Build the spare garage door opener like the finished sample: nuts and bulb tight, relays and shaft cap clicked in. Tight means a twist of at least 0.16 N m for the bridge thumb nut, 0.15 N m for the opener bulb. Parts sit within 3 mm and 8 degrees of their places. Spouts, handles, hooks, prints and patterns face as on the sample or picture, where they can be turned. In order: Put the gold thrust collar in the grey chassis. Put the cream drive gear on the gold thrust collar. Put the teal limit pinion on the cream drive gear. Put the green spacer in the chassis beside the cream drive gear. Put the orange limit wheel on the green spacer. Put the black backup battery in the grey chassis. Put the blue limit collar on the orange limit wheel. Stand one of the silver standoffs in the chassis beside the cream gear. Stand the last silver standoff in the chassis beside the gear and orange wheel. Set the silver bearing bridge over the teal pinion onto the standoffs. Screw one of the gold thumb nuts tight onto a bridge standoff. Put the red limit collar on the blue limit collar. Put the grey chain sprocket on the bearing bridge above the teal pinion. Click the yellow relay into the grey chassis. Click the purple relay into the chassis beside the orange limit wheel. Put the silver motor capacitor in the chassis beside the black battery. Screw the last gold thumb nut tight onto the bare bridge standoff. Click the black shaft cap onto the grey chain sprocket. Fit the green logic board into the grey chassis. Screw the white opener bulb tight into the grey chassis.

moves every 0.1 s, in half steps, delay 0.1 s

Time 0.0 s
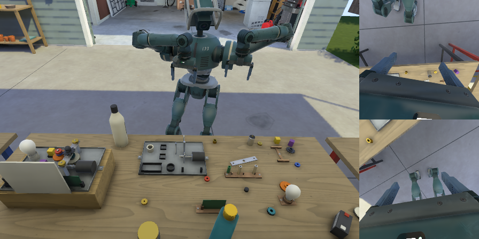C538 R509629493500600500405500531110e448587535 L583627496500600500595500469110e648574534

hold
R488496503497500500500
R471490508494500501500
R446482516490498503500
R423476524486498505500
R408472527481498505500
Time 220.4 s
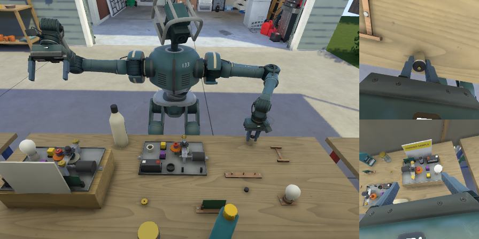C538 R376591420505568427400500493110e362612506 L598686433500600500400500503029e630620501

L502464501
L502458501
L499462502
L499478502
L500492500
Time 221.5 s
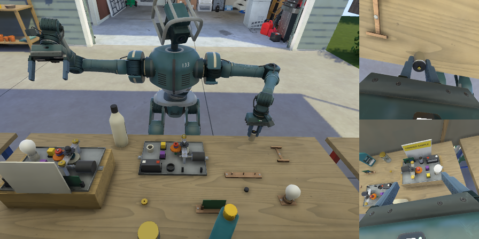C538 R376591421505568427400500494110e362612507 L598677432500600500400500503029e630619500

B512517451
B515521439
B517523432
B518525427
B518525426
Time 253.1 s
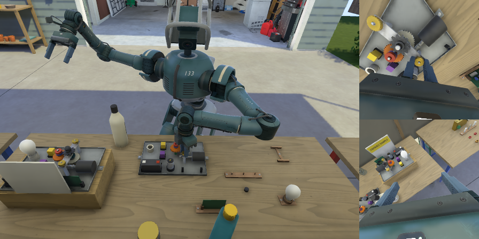C538 R361591470469568434410500543110e390612552 L507676400500600499550500414022e581623388

L499502502500542500500
hold
L500502500500502500500
hold
hold
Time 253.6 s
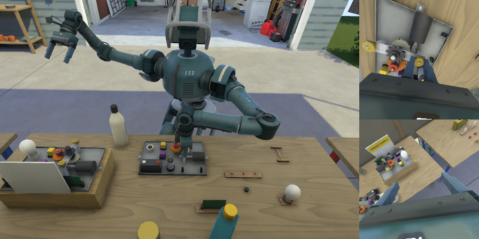C538 R361591470469568434410500543110e390612552 L507676400500600500508500400022e581622388

L499502502500500500510
L499500502500500500509
L500500500
hold
L501500498500492500500
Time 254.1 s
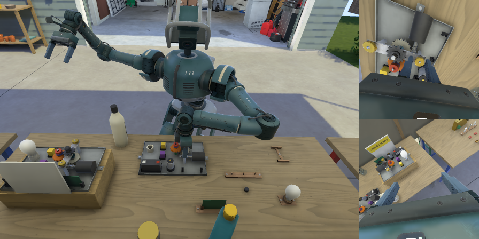C538 R360591470469568434410500543110e390612552 L507676401500600500508500400031e581622388

L500500500500454500500
L500500500500414500500
L500500500500394500500e500500500
L500500500499390502500
L500500500499388502500
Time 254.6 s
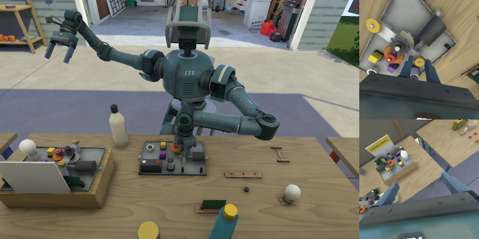C538 R361591470469568434410500543110e390612552 L507676401501600500556500417031e581623388

L500500500502390501500
L500500500502390501500e500498500
L500500500500388500500
L500500500500390500500
L500500500500390500500
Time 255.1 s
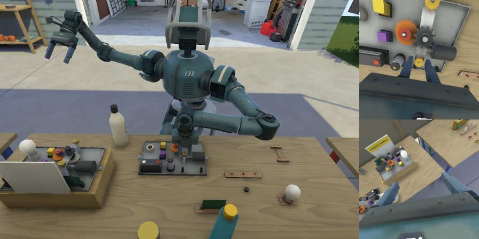C538 R360592470469568434410500543110e390613552 L507676401500600500600500503031e581623388

L500500500500390500500
L500500500500388500500
L500500500500390500500e500496500
L500500500499390502500
L500500500499390502500
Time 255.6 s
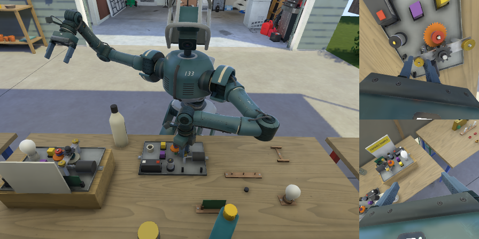C538 R361591470469568434410500543110e390612552 L507676401500600500551500586031e581624388

L500500500500390500500
L500500500500388500500
L500500500500390500500
L500500500500390500500
L500500500500390500500e500500500
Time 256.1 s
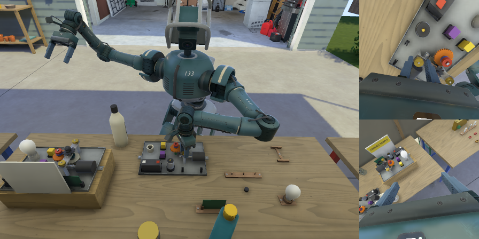C538 R361591470469568434410500543110e390612552 L507676401500600500454500589031e581625388

L500500500500390500500
L500500500500388500500
L500500500500388500500
L500500500500388500500e500500500
L500500500500392500500
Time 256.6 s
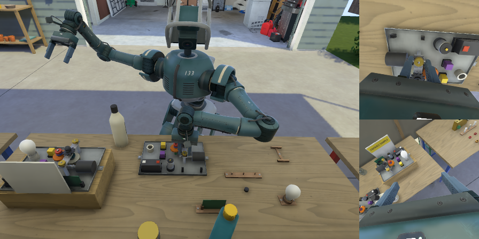C538 R361591470469568434410500543110e390612552 L507676400500600500400500508031e581625388

L500500500500390500500
L500500500500390500500
L500500500500396500500
L500500500500436500500e498494499
L500500500500474500500
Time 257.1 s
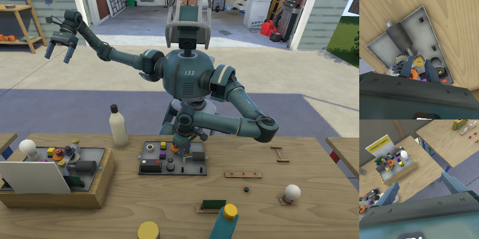C538 R361591470469568434410500543110e390612552 L507676401500600500438500422031e581626388

L500500500
L500500500500500500488
L500500500
hold
hold
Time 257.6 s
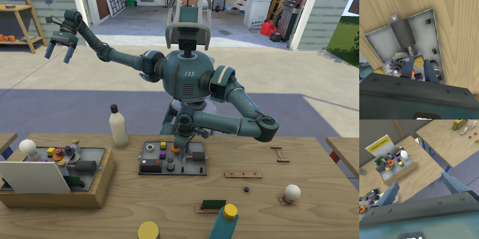C538 R361591470469568434410500543110e390613552 L507676401500600500447500415023e581625388

hold
L500500500500500500496
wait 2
L500500500500546500500
L500500500500592500500
L500500500500612500500
L500500500500608500500
